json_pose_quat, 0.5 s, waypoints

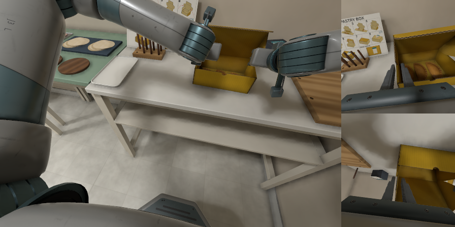R 677 -206 132, 85 -7 -52, 8 100 0, 22. L 692 19 132, 86 -5 -51, -6 -100 0, 22. Base. Camera 130 16 408, 62 15 -77, 23 -97 0
{"right": {"position": [0.677, -0.206, 0.132], "rotation": [0.492, 0.035, 0.870, -0.021], "gripper": 0.022}, "left": {"position": [0.692, 0.019, 0.132], "rotation": [0.013, 0.870, -0.026, 0.493], "gripper": 0.022}, "base": [0.000, 0.000, 0.000]}

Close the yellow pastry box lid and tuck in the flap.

{"right": {"position": [0.627, -0.212, 0.226], "rotation": [0.358, -0.081, 0.929, -0.039], "gripper": 0.055}, "left": {"position": [0.656, 0.036, 0.192], "rotation": [0.012, 0.917, -0.164, 0.364], "gripper": 0.048}}
